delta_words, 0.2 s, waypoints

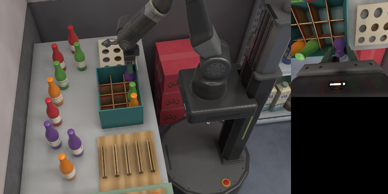R -76 1091 1002, -1 100 0, -14 0 99, 46. Base. Camera 1238, 0 79 61, 100 0 0

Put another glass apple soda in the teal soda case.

R left 1 up 20 tipaway 0 B500500500
